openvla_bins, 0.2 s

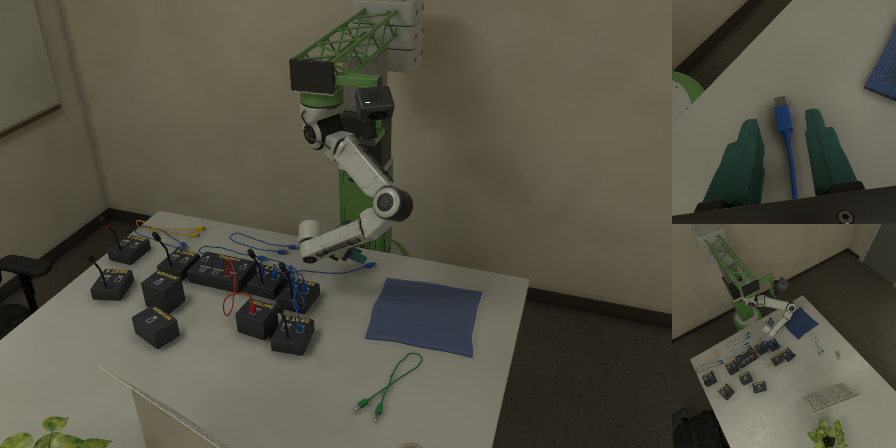R 82 111 2251, 74 36 56, 38 47 -80, 34. Base. Camera 1314, -3 -86 -51

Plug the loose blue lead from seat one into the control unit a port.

142 139 142 128 122 124 92 128 128 128
